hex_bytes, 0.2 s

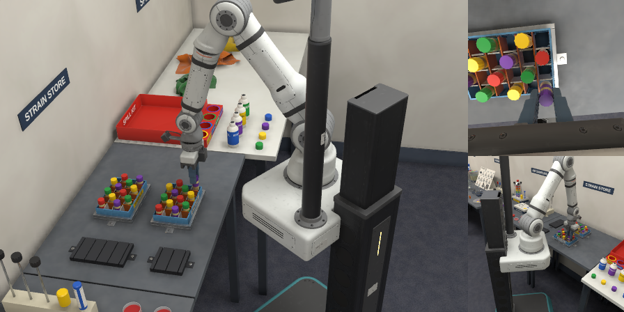R -173 1103 1475, -1 100 0, 23 0 97, 21. Base. Camera 1190, -2 57 82, 100 4 0

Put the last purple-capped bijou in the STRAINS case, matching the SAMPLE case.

7FF80189D800800800E1E800800800
